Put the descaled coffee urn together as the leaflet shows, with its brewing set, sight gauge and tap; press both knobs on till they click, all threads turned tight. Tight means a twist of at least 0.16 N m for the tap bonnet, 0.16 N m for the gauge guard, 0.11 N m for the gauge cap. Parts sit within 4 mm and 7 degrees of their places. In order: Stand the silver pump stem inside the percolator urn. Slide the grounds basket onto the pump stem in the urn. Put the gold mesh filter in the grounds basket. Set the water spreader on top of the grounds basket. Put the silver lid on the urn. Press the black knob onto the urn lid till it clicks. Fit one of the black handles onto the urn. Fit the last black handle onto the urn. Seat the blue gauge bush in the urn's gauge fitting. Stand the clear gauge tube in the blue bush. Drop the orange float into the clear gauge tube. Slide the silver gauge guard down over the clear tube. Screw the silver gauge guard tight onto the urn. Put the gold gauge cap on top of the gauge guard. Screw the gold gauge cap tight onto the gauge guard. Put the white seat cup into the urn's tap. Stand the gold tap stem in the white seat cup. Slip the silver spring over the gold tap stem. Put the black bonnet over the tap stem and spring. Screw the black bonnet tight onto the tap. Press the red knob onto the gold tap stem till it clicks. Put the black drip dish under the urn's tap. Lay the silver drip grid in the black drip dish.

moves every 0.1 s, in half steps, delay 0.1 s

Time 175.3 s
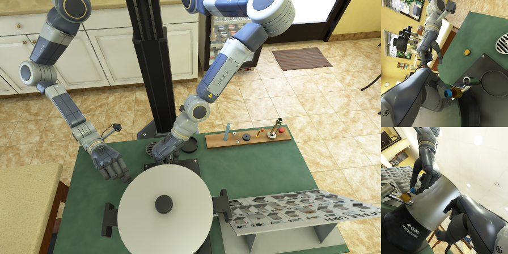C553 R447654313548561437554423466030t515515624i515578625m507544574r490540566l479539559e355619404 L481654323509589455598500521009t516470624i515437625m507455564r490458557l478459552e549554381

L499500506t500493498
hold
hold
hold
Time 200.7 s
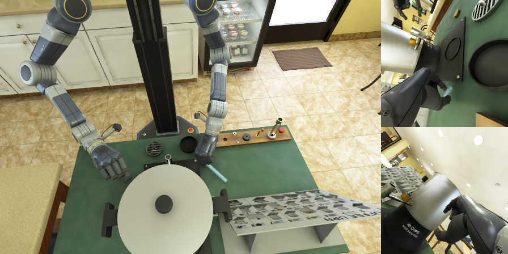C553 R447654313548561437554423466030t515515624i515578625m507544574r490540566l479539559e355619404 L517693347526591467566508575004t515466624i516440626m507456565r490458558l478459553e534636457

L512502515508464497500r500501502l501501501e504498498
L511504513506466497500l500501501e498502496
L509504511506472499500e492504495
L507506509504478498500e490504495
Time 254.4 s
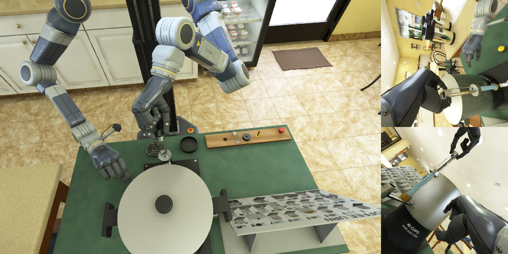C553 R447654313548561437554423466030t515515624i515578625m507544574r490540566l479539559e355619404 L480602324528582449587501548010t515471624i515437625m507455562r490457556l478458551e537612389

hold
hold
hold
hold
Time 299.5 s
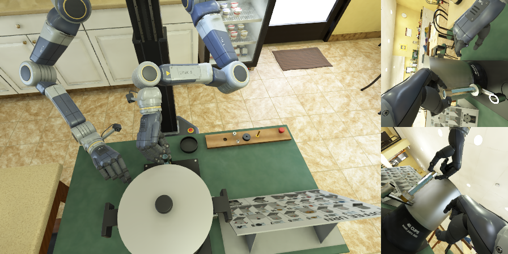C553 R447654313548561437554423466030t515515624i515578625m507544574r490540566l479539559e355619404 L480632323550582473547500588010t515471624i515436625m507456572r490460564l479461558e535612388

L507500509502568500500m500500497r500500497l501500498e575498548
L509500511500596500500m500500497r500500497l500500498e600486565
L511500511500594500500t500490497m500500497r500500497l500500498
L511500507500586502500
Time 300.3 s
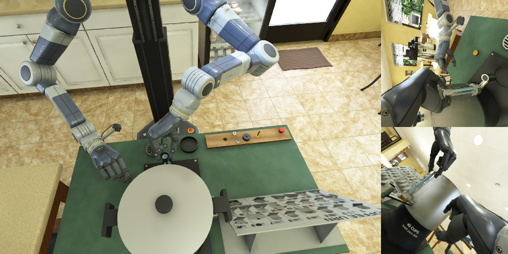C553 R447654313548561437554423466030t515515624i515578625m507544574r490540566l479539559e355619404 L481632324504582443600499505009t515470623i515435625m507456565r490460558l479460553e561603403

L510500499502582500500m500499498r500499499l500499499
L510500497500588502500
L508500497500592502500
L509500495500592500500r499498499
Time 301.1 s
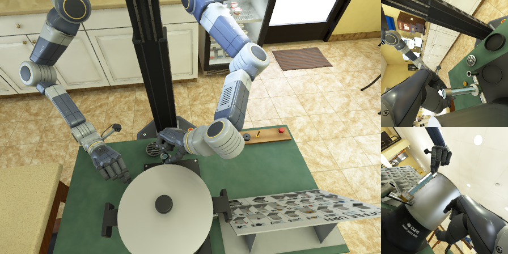C553 R447654313548561437553423466030t515515624i515578625m507544574r490540566l479539559e355619404 L482632323448582474546501411010t515470623i515436625m507455562r490457556l478458551e544592381

hold
Lt500494499i501508498
Lt500498500i500502500
L500498502t500501500i500499500
Lt500502500i500498500
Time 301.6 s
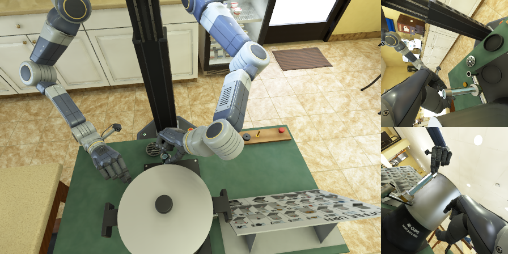C553 R447654313548561437554423466030t515515624i515578625m507544574r490540566l479539559e355619404 L482632323449582474545501411011t515471624i515435626m507455562r490457556l478458551e544591381

Lt500503500i500497500
Lt500504500i500496500
Li500496500m500501502r500501502l500501502
Lt500503500m500502507r500502504
Lm499502507r500501503l501502505
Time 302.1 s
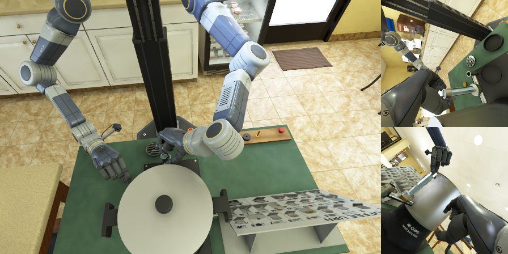C553 R447654313548561437554423466030t515515624i515578625m507544574r490540566l479539559e355619404 L481632323449582474545501411018t515475624i515430626m507455563r490457556l478459551e544591381

Li500499500m499501507r500501506l501501503
L500498504500488498500m499500505
L497498506505452490500t500501501m500499503r500500504l500500502
L493498507512420483500m500500502r500500502
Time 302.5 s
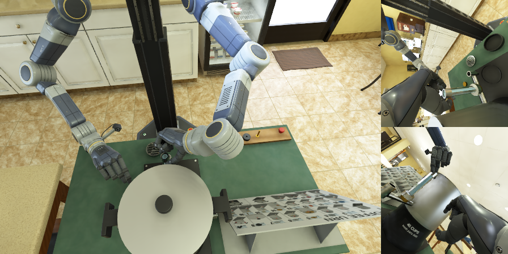C553 R447654313548561437554423466030t515515624i515578625m507544574r490540566l479539559e355619404 L481632323453583471553500415019t515477624i515428626m506457572r490459563l478460556e548593384

L493496507518406486500m500500502r500500502l500500502e553510548
L491494505519404490500l500500502e544496537
L492496503521408492500m500499501e533488526
L492498501519416496500l501500501e521484512
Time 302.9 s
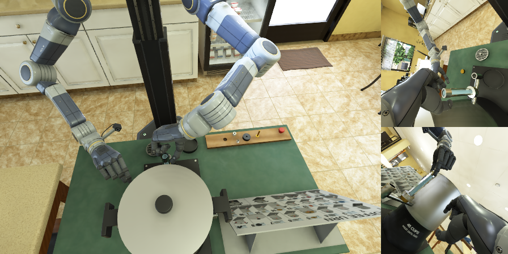C553 R447653313548561437554423466030t515515624i515578625m507544574r490540566l479539559e355619404 L481632323483591461592500461020t515478625i515428626m506457574r490459565l478461558e556594391

L496498500510448499500e512486505
L498498502
hold
hold
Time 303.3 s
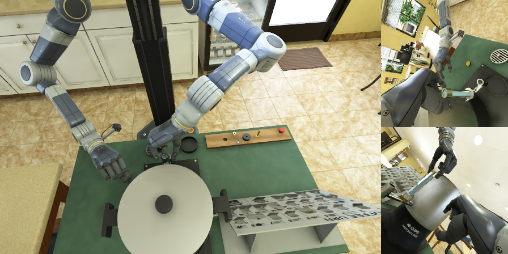C553 R447654313548561437554423466030t515515624i515578625m507544574r490540566l479539559e355619404 L481632323500594466600500500020t515478625i515428626m506456574r490459566l479461559e559591393

hold
Lt500504500i500495501m500500504
Lt500514501i501486501m499496521
Lt500526500i503475500m498475542
Lt500529498i507473498m499452544
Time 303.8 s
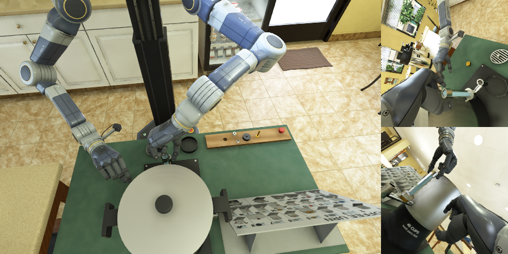C553 R447654313548561437554423466030t515515624i515578625m507544574r490540566l479539559e355619404 L481632323500594466600500499028t515482625i515422627m506457582r490459566l479461559e559591393

Lt500521497i505484498m501444527
Li505492498m501458512
Li503497499m502480500
hold
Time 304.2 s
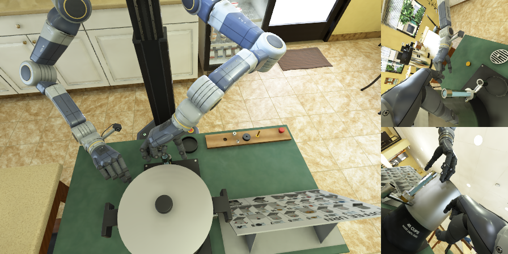C553 R447654313548561437554423466030t515515624i515578625m507544574r490540566l479539559e355619404 L481632323500594466600500499096t515512623i522396625m506398626r490459566l479461559e559591393

hold
L502498504500498500500t500496501i500507501m500504500
L502498502t500489501i500516501m500512500
Lt500485501m500512500
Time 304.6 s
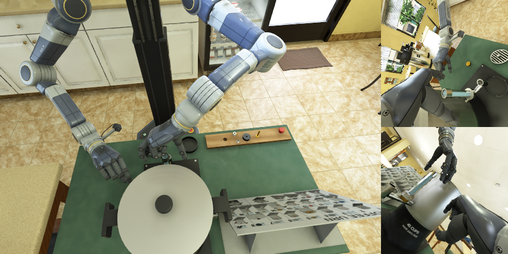C553 R447654313548561437554423466030t515515624i515578625m507544574r490540566l479539559e355619404 L481632323500594466600500500096t515510624i524400625m507397625r490459566l479461559e559591393

Lt500487500i500512500m500512500
Lt500488500i500512500m500512500
Lt500487500i500512500m500512500
Lt500487500i500512500m500512500
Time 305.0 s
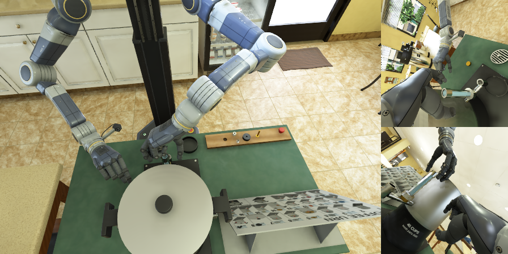C553 R447654313548561437554423466030t515515624i515578625m507544574r490540566l479539559e355619404 L481632323500594466600500500062t515492624i524418625m507414625r490459566l479461559e559591393

Lt500489500i500510500m500512500
Lt500490500i500505500m500511500
Lt500498500i500504500m500505500
Lt500497500i500502500m500503500
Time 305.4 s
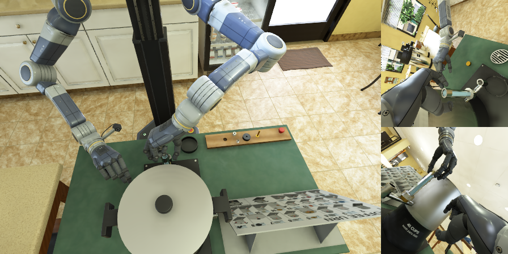C553 R447654313548561437554423466030t515515624i515578625m507544574r490540566l479539559e355619404 L481632323500594466600500500035t515478624i524429625m507428626r490459566l479461559e559591393

Li500502500m500502500
Lt501493499i500504499m500504499r500500499l500500499
Lt500498500i500501500m500501500r500501500l500500501
Li500499500
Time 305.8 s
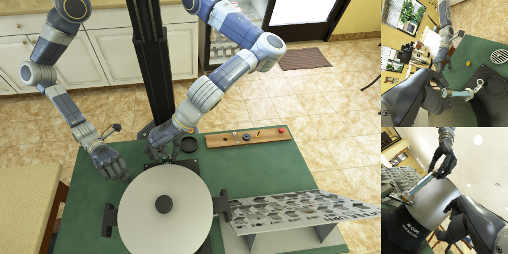C553 R447654313548561437554423466030t515515624i515578625m507544574r490540566l479539559e355619404 L481632323500594466600500500028t515475624i524432625m507431625r490459565l479461559e559591393

Lr500500501
Lt500501500
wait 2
L500498504
L500498504500494500500
L500500504500466500500
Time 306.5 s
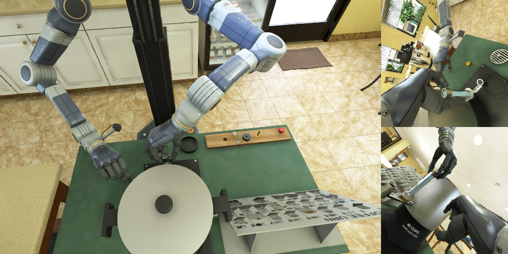C553 R447654313548561437554423466030t515515624i515578625m507544574r490540566l479539559e355619404 L481632323500594466600500501030t515476624i524431625m507431625r490460566l479461560e559591393

L496500504500436498500e495524508
L494498503500422500500e471564505
L492498501500414500500e456566493
L494498497498416500500t500496500i500504500m500505500
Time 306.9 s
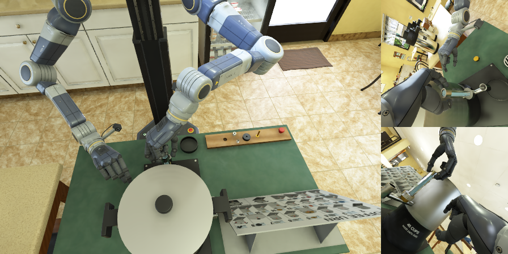C553 R447654313548561437554423466030t515515624i515578625m507544574r490540566l479539559e355619404 L481632323516594471589499547030t515476624i524430625m507431625r490460566l479461560e555600394

L496496498498448500500t500495500
L500496500498482500500t500495500i500505500m500506500
L502498502t500496500i500505500m500506500
Lt500501500i500505500m500501500
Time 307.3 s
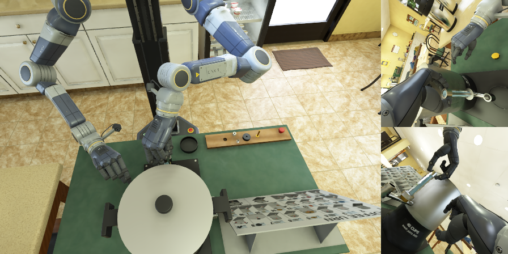C553 R447654313548561437554423466030t515515624i515578625m507544574r490540566l479539559e355619404 L480632323524594476569500572021t515472624i524435625m507436626r490460566l479461560e552602392

Lt500499500i500501500m500502499
Lt501489497i499504498m499506497r500500498l500500498
Lt502480494i498509497m499511496r500500497
L502500504500506500500t502475491i498512496m499513494r500500497l501500497
L504500504500536500500t501483495i499508498m500510496r500500497
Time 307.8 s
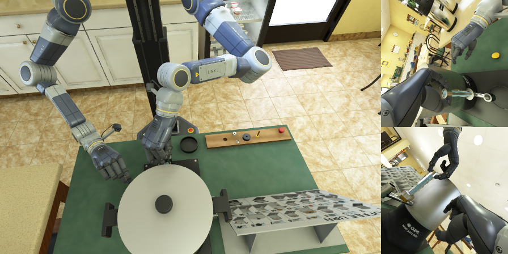C553 R447654313548561437554423466030t515515624i515578625m507544574r490540566l479539559e355619404 L480632323525594476570500571018t516470624i523437625m506437626r490460564l478460558e552602392

L505500507502568500500t500484495m500509496r500500497l501499498
L507500507502584500500t500483494i499509497m500510496r500500497l501500498
L508500505500586500500t500481493i498510496m500511495r500500497l500500498
L508500503500586500500t499480493i498512496m500512495l500500498
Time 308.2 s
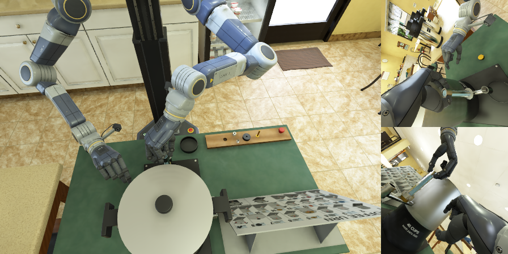C553 R447654313548561437554423466030t515515624i515578625m507544574r490540566l479539559e355619404 L481632323513594469593499537017t517468624i524436625m506437625r490460561l479460556e556600395

L506500503500590500500t497480492i498514495m500513494r500499497l500500498
L506500505500590502500t495481493l500499498
L503498506500562502500t493481493i498516495r500499498l500499498
hold
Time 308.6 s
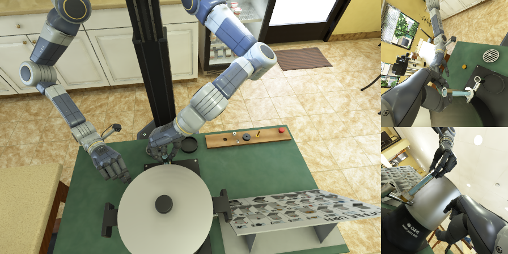C553 R447654313548561437554423466030t515515624i515578625m507544574r490540566l479539559e355619404 L481632322489594467595500468015t522467623i523435625m505439625r490459558l478459553e552597389

L501498508502508500500
Lt490481493m500510495r500499499l500499499
L501498508500502500500
hold
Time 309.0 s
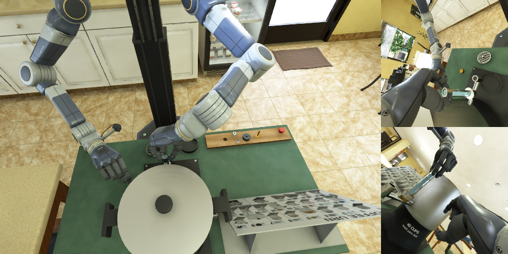C553 R447654313548561437554423466030t515515624i515578625m507544574r490540566l479539559e355619404 L481632322487594468593500463015t521467623i523435626m505439625r490459557l478459552e551597389

Lt489481493r499499499
L501498508500506500500e498492496
L501498506500526500500t488481493i499515495e486484480
L504498504500546498500
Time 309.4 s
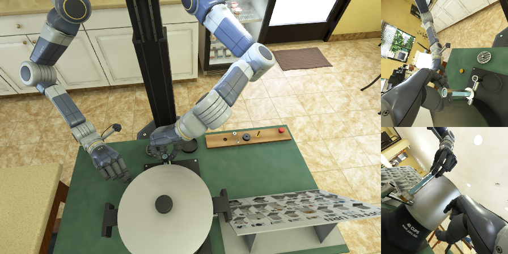C553 R447654313548561437554423466030t515515624i515578625m507544574r490540566l479539559e355619404 L481632322486594468592500461016t520468623i523435626m505439625r490457556l478458551e551596388

L504498504500538500500
L500498500t489480492i498510496m501514493
L498498500500504500500
hold
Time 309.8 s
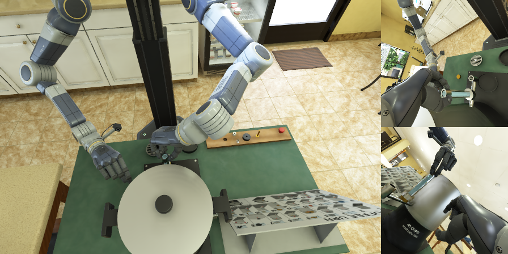C553 R447654313548561437554423466030t515515624i515578625m507544574r490540566l479539559e355619404 L482632323480594472582501443015t518468624i524438625m505437626r490457556l478458551e548594385

L500498500500504500500
L500498500500524500500
L500498498498544500500
L500498500500536500500
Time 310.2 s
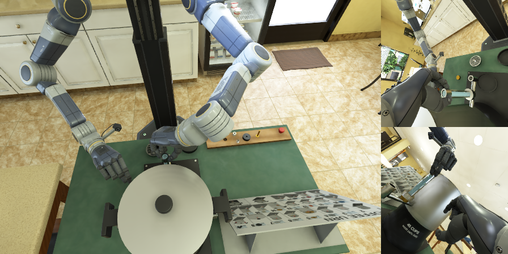C553 R447654313548561437554423466030t515515624i515578625m507544574r490540566l479539559e355619404 L481632323477594475575501434017t514468624i524437625m506437626r490457556l478458551e544592381

L502498504500516500500
Lt501481493m499511495
Lt508484496i498512497m499509496
Lt508487497i499509498m500507497
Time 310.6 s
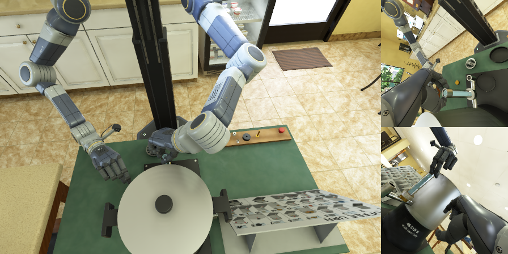C553 R447654313548561437553423466030t515515624i515578625m507544574r490540566l479539559e355619404 L480632323474594478567501426011t503465621i524438624m506441624r490457555l478458551e542591379

Lt503495499i500503499m500503499
Lt499500500i500499500m500499500
Lt499501499i499498499m500498499
Lt500502499i499497499m501497499
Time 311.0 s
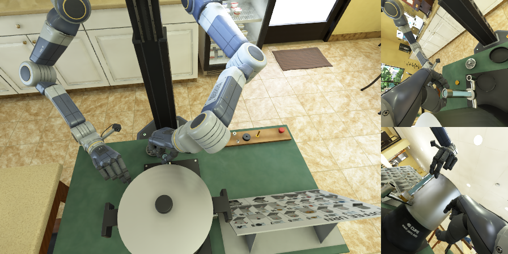C553 R447654313548561437553423466030t515515624i515578625m507544574r490540566l479539559e355619404 L481632323474594478567501425015t502467622i524436625m506438625r490457556l478458551e542591379

Lt501503500i500496500m501497500
Lt507509502i500492501m500491500r500501502l500500502
Lt511511502i500494501m499491500r500502506l501502505
Lt510508502i500497501r500501504l501503505
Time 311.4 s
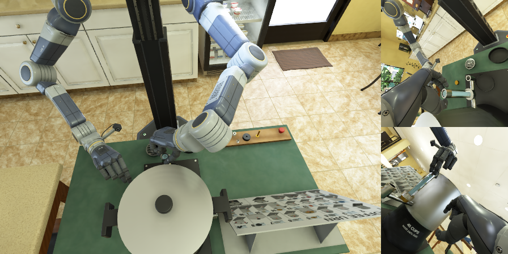C553 R447654313548561437554423466030t515515624i515578625m507544574r490540566l479539559e355619404 L482632323474594477567501426028t506473623i524430625m507431625r490458557l478458552e542591380

Lt506503501m500499500r500501507l501502505
Ll500500503
Lr500500504l500500502
Lr500500502l500500502
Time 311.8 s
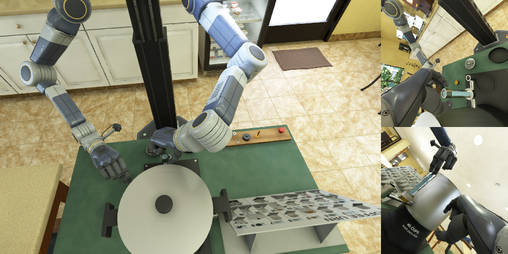C553 R447654313548561437554423466030t515515624i515578625m507544574r490540566l479539559e355619404 L481632323474594477567500426035t514479624i524429626m507428625r490460565l478461558e542591380

Lt501500500
Ll501500501
R500496502
R500484502
R500468502 L500498502
R502444502
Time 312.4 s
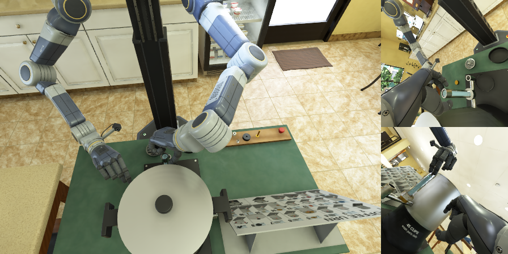C553 R447652313548561437554423466030t515515624i515578625m507544574r490540566l479539559e354619404 L481632323474594477567501426035t515479624i524429626m507428625r490460566l479461560e542591380

R500424502
R500406502
R502398502
R502404502
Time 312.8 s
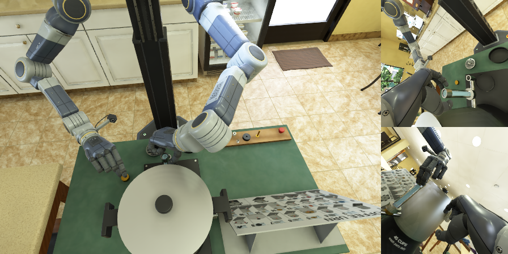C553 R447634313548561437554423466030t515515624i515578625m507544574r490540566l479539559e350615404 L481632323474594477567501426035t515479624i524429626m507428625r490460566l479461560e542591380

R502414502
R502436502
R502458502
R500478502
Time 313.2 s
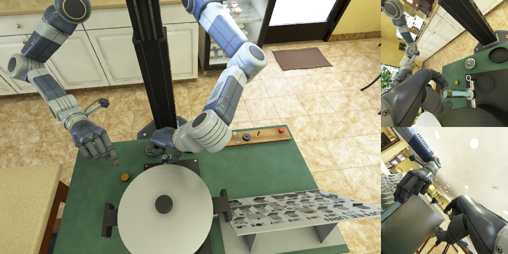C553 R447618313548561437554423466030t515515624i515578625m507544574r490540566l479539559e348612402 L481632323474594477567501426035t515479624i524429626m507428625r490460566l479461560e542591380

R500492504
hold
hold
hold
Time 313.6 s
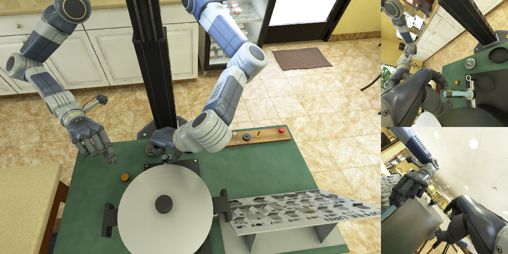C553 R447616313548561437554423466030t515515624i515578625m507544574r490540566l479539559e348612403 L481632323474594477567500426035t515479624i524429626m507428625r490460566l479461560e542591380

R502498502
R504498502504500502500
R509498507510500505500
R513498511513498505500
R516498518517498508500e508500485
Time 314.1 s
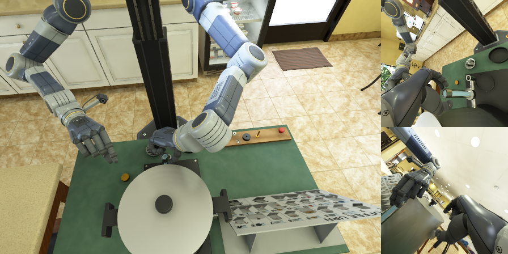C553 R449616314547565440555426462030t515515624i515578625m507544574r490540566l479539559e349611401 L481632323474594477567500426035t515479624i524429626m507428625r490460566l479461560e542591380

R518498524521498510500e514504485
R520498534523496512500e512500481
R520498542526494517500e513496475
R519498552528490519500e515496473
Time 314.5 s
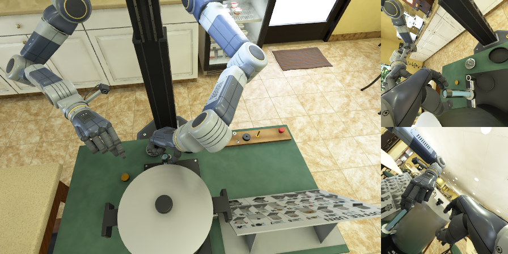C553 R452617319543576451561435454030t515515624i515578625m507544574r490540566l479539559e351611398 L481632323474594477567500426035t515479624i524429626m507428625r490460566l479461560e542591380

R516498562528488521500e515494473
R511498572528486523500e515494473
R504498579528486525500e517496474
R497500582525484527500e517496474
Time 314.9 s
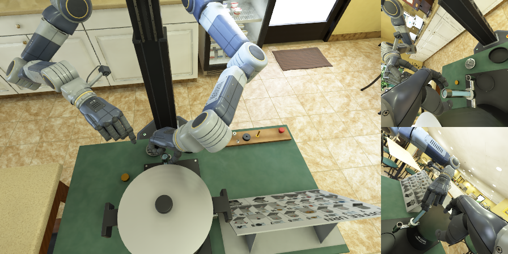C553 R455617332533590472574457448030t515515624i515578625m507544574r490540566l479539559e354611393 L481632323474594477567501426035t515479624i524429626m507428625r490460566l479461560e542591380

R492500580521484528500e517496474
R486498575519484526500e517496476
R481498568517484526500e516496478
R478498560514486524500e514496481
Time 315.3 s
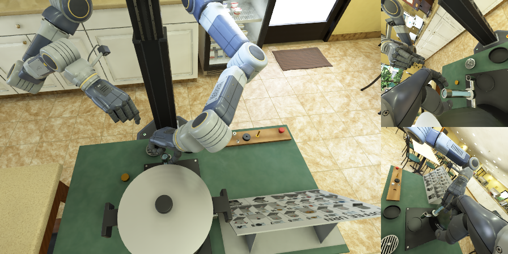C553 R452617352515599492587484453030t515515624i515578625m507544574r490540566l479539559e358610388 L481632323474594477567501426035t515479624i524429626m507428625r490460566l479461560e542591380

R479498548510488519500e512496485
R484498537506490515500e509496487
R489498525503494510500e507498491
R493498513501498506500e505498494
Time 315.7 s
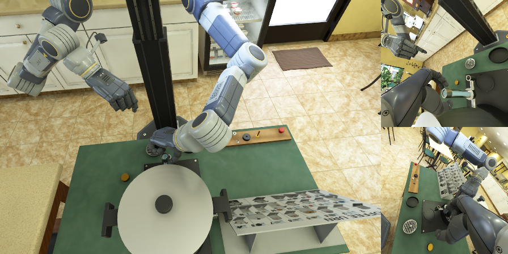C553 R447617362502600499592498460030t515515624i515578625m507544574r490540566l479539559e360610385 L481632323474594477567501426035t515479624i524429626m507428625r490460566l479461560e542591380

hold
hold
R500496500 L500494502
R500492500500498500500t500501500 L502488502500498500500
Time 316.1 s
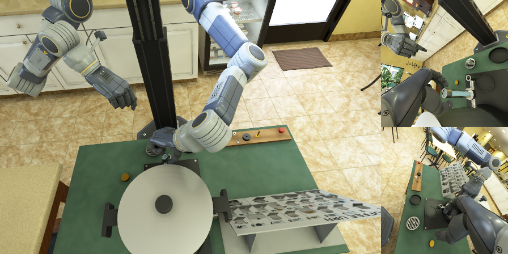C553 R446617362500600500592500461030t515515624i515578625m507544574r490540566l479539559e360610385 L481632323474594477567501426035t515479624i524429626m507428625r490460566l479461560e542591380

R498498496498492502500t501506500i501495500m500500499r500500499 L506484503502494500500
R495510491494486501500t500501500i501500500m500500501r500501500 L512482501506488503500e510492503
R491524487492480501500i500501500m500500501 L516480502509482507500e515494508
R490538483490472503500t500498500i500502500r500500501 L522480500511476509500
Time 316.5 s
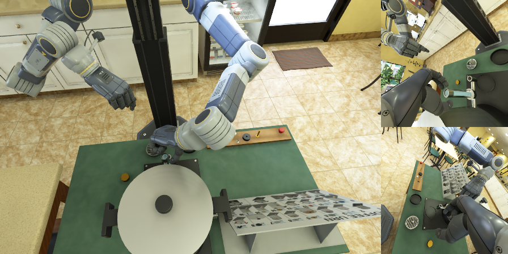C553 R445618360499600497595500468027t515518624i516576625m507544574r490540566l479539559e359611387 L483628323474594479572504430035t515479624i524429626m507428625r490460566l479461560e545590381

R484560476486464502500 L528482501513468511500
R481578472484458502500 L532486501512464515500
R479588470482454502500 L536490500512462517500
R479594468480452500500e494524540 L536492500512460519500
